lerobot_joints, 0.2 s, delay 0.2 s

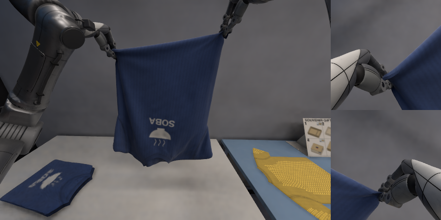R joints 99 59 -20 76 -121 82 -162, 678 -229 800, 65 14 -75, 73 16 66, 0, tips 17 39 135, 26 52 135, 7 57 138, -11 51 131. L joints 82 50 -16 109 45 -91 40, 678 212 716, 65 -14 -75, -73 15 -67, 0, tips 18 -45 134, 26 -55 136, 6 -53 136, -11 -51 131. Torso joints 746. Base. Head 0 22. Camera 151 0 682, 93 0 -38, 0 -100 0
{"right_j1.pos": 99.2, "right_j2.pos": 59.3, "right_j3.pos": -19.5, "right_j4.pos": 76.4, "right_j5.pos": -120.5, "right_j6.pos": 82.4, "right_j7.pos": -162.1, "right_grip.pos": 0, "right_thumb_x.pos": 16.5, "right_thumb_y.pos": 38.6, "right_thumb_z.pos": 135.0, "right_index_x.pos": 25.6, "right_index_y.pos": 51.7, "right_index_z.pos": 135.0, "right_middle_x.pos": 6.6, "right_middle_y.pos": 56.5, "right_middle_z.pos": 137.9, "right_ring_x.pos": -11.3, "right_ring_y.pos": 51.5, "right_ring_z.pos": 131.3, "left_j1.pos": 82.1, "left_j2.pos": 50.4, "left_j3.pos": -16.1, "left_j4.pos": 109.5, "left_j5.pos": 45.0, "left_j6.pos": -91.0, "left_j7.pos": 40.1, "left_grip.pos": 0, "left_thumb_x.pos": 17.5, "left_thumb_y.pos": -44.5, "left_thumb_z.pos": 134.2, "left_index_x.pos": 26.5, "left_index_y.pos": -55.3, "left_index_z.pos": 136.1, "left_middle_x.pos": 6.0, "left_middle_y.pos": -52.7, "left_middle_z.pos": 136.0, "left_ring_x.pos": -11.1, "left_ring_y.pos": -51.0, "left_ring_z.pos": 131.4, "t1.pos": 745.7, "forward.pos": 0.0, "left.pos": 0.0, "turn_left.pos": 0.0, "pan.pos": 0.0, "tilt.pos": 21.9}

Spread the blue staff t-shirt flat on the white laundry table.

{"right_j1.pos": 99.0, "right_j2.pos": 59.4, "right_j3.pos": -19.4, "right_j4.pos": 76.6, "right_j5.pos": -120.7, "right_j6.pos": 82.2, "right_j7.pos": -162.0, "right_grip.pos": 0, "right_thumb_x.pos": 22.3, "right_thumb_y.pos": 81.4, "right_thumb_z.pos": 113.3, "right_index_x.pos": 17.9, "right_index_y.pos": 29.4, "right_index_z.pos": 123.5, "right_middle_x.pos": 5.3, "right_middle_y.pos": 39.0, "right_middle_z.pos": 128.6, "right_ring_x.pos": -11.3, "right_ring_y.pos": 51.5, "right_ring_z.pos": 131.3, "left_j1.pos": 82.0, "left_j2.pos": 50.4, "left_j3.pos": -16.1, "left_j4.pos": 109.7, "left_j5.pos": 44.8, "left_j6.pos": -90.8, "left_j7.pos": 40.1, "left_grip.pos": 0, "left_thumb_x.pos": 22.8, "left_thumb_y.pos": -83.0, "left_thumb_z.pos": 112.9, "left_index_x.pos": 18.5, "left_index_y.pos": -30.5, "left_index_z.pos": 123.5, "left_middle_x.pos": 5.5, "left_middle_y.pos": -38.9, "left_middle_z.pos": 128.3, "left_ring_x.pos": -11.1, "left_ring_y.pos": -51.0, "left_ring_z.pos": 131.4, "t1.pos": 745.8, "forward.pos": 0.0, "left.pos": 0.0, "turn_left.pos": 0.0, "pan.pos": 0.0, "tilt.pos": 22.0}
